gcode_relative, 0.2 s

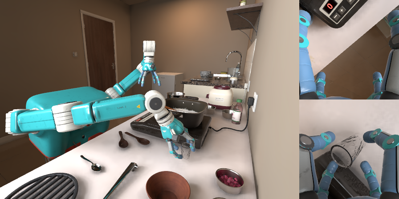R 741 -16 49, 44 30 -85, -89 24 -38, 59, tips 0 -36 123, 36 0 123, 0 36 123, -36 0 123. L 413 277 228, 0 0 -100, 0 -100 0, 126, tips 0 73 123, 73 0 123, 0 -73 123, -73 0 123. Camera 875 -490 360, -50 83 -25, 86 51 0

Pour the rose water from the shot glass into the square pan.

T1 G91 G1 X-10.4 Y-8.1 Z24.9 A0.0 B0.0 C0.0 S65.0
T1 M100 (thumb) 0.0 -2.5 -0.1
T1 M100 (index) 2.3 0.0 -0.1
T1 M100 (middle) 0.0 3.0 -0.2
T1 M100 (ring) -3.0 0.0 -0.2
